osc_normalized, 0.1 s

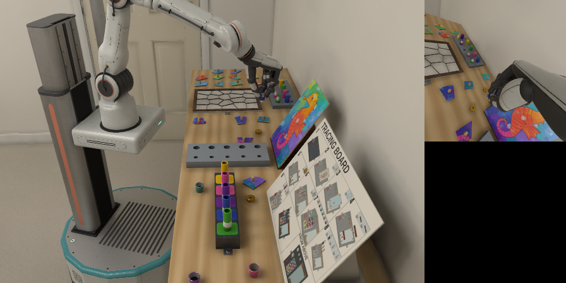R 630 90 180, 6 7 -100, 63 77 9, 5, tips 22 53 176, 34 77 178, 8 81 178, -14 61 79, -32 60 72. Base. Camera 833 -1225 766, -25 82 -52, 96 28 -2

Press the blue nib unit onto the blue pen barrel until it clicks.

[0.000, -0.164, 0.000, 0.006, -0.008, -0.059, 1.00, 0.000, 0.000, 0.000, 0.000, 0.000, 0.000, 0.000, 0.000, 0.000, 0.000, 0.000, 0.000, 0.000, 0.000, 0.000, 0.000, 0.000, 0.000]
